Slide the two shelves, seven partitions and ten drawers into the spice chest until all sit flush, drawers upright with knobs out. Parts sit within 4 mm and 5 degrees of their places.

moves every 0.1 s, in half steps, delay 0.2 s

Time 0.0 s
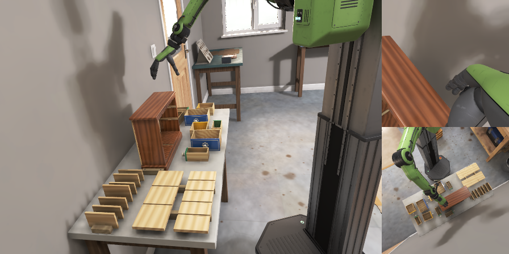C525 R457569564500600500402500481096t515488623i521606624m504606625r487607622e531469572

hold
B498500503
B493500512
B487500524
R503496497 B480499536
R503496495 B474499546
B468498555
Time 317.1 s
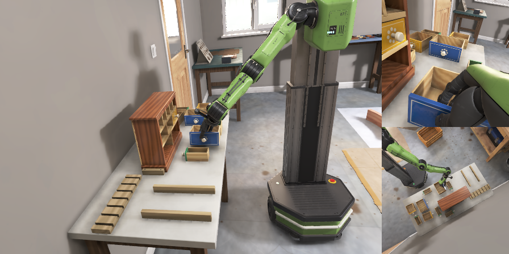C525 R493640532458590509518499598002t517536624i526553625m504553625r487553622e559573549

hold
hold
hold
hold
hold
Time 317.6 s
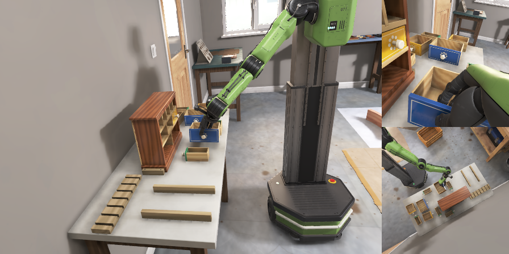C525 R493637532458590509518499598002t517536624i526553625m504553625r487553622e559568549

R502488499e500490500
R502474499e500476500
R501458502e498464501
R503448503e498456501
R503442503e497454503
R501446502e498456501
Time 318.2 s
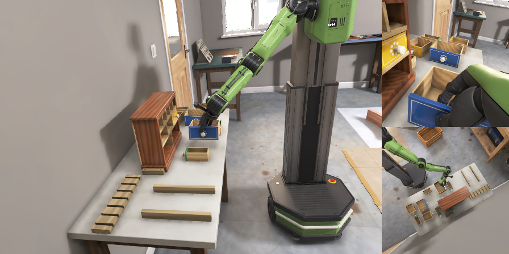C525 R493632532458590509518499598002t517536624i526553625m504553625r487553622e559564549

R501456502e500456500
R503466500e503458497
R504482502e503474497
hold
hold
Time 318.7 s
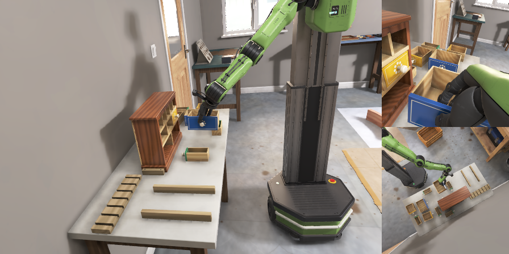C525 R493619532458590509518499598002t517536624i526553625m504553625r487553622e559551549

hold
hold
R505498483497492503500
R511502468494484505500
R516506462492480506500
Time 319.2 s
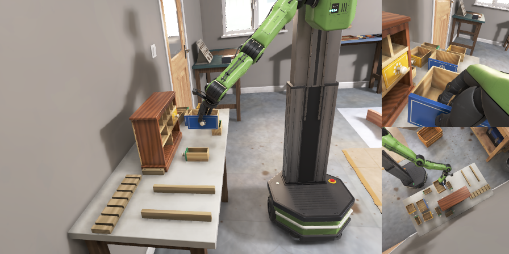C525 R493619532458590509518499598002t517536624i526553625m504553625r487553622e559550549

R515506465491476508500
R513506469491472508500
R514510476491468508500
R512512486492464506500
R509514495493462508500
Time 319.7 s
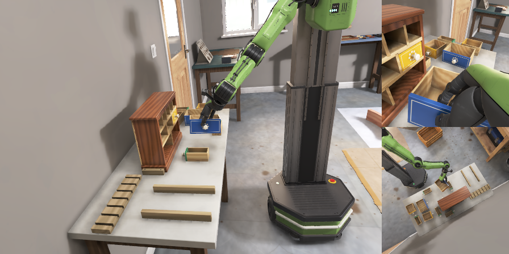C525 R496621522453588493497507600002t517536624i526553625m504553625r487553622e561557557

R505514503495460507500
R502514512499460506500
R499514518501462504500
R498514522502462506500
R497512525504460505500
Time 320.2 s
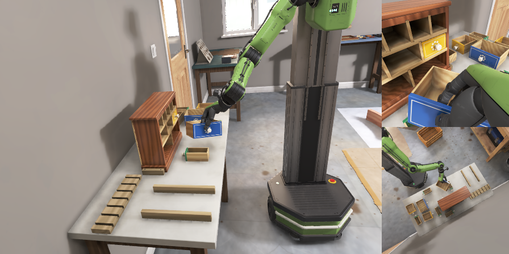C525 R498624521454584471462511592002t517536624i526553625m504553625r487553622e561562574

R497512528505460503500
R498512530508462504500
R497508531510464502500
R498508530510466502500
R498508530508466501500
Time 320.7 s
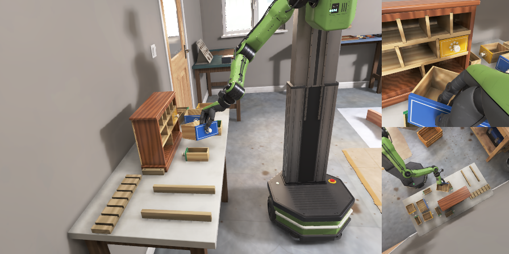C525 R498628528464584460431505573002t517536624i526553625m504553625r487553622e558558591

R499508531510466500500
R499506531511466501500
R502506532513466500500
R502506532513468500500
R502506532512468498500
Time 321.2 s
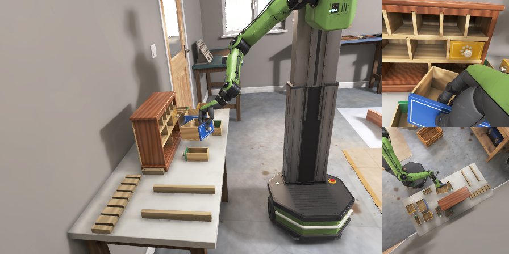C525 R498631536477588458412499547002t517536624i526553625m504553625r487553622e554550602

R499506531512470498500
R486508527510478500500
R472512520506488501500
R468512511501494502500
R474508506
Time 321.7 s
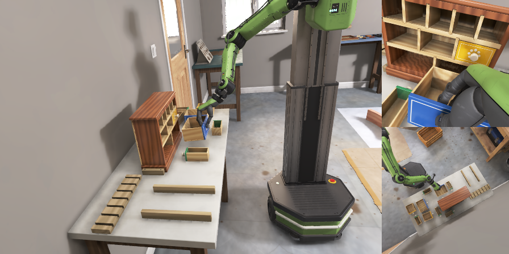C525 R497633544489592462402496521002t517536624i526553625m504553625r487553622e550543608

R486502501
R496498501
hold
hold
hold
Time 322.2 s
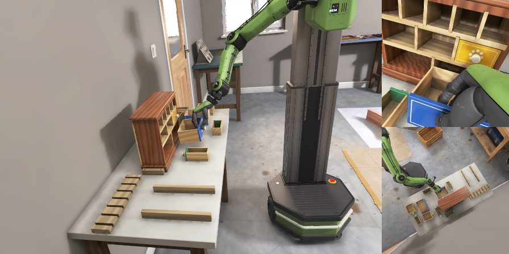C525 R492636546489592462402496518002t517536624i526553625m504553625r487553622e551545607

hold
hold
R500498497
hold
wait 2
R494498499
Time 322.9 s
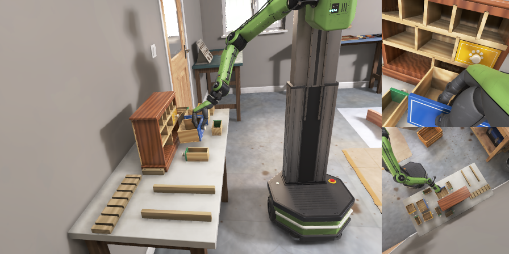C525 R492636545489592462402496518002t517536624i526553625m504553625r487553622e551545607

R488498497500500503500
R485498497
R483498498500500503500
R483498498
R484498500500500503500
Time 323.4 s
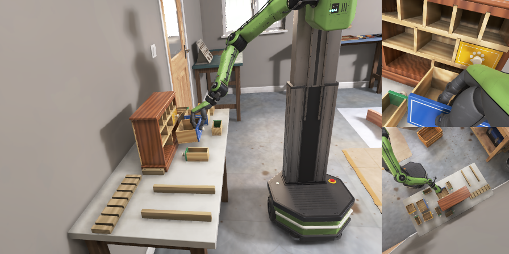C525 R489636545488592462402495518002t517536624i526553625m504553625r487553622e551546606

hold
hold
hold
R499496498
R497496500
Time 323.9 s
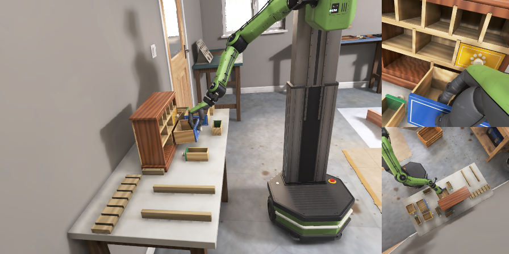C525 R487636545488592462402494518002t517536624i526553625m504553625r487553622e551547604

R496496501
R496496501
R496496501
R496496501501500502500
R493496501
R490496500
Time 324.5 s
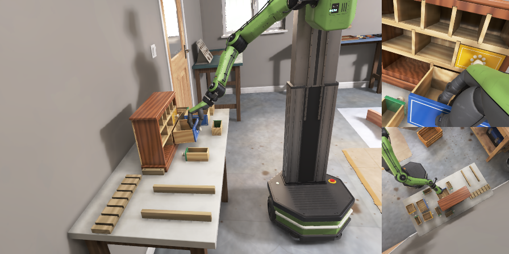C525 R486636545487592462402494518002t517536624i526553625m504553625r487553622e551547604

R490496500500502503500
R491498502
R490500503501500502500
R488500502
R490502500503500503500
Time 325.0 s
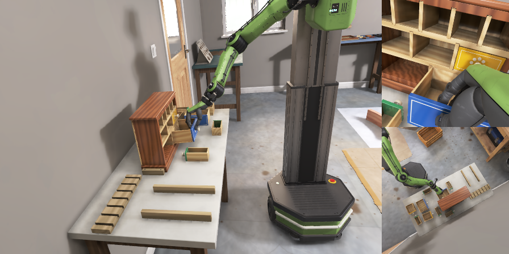C525 R483636546486592462402493519002t517536624i526553625m504553625r487553622e551547603

R490502500
R492502499503500503500
R490502500
R491502502501500502500
R494500502
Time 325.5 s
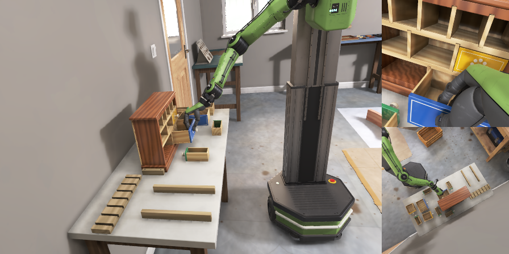C525 R480637546485592464402491518002t516536624i526553625m504553625r487553622e552549600

hold
hold
R491498502501500502500
R481498505
R478500505500500503500
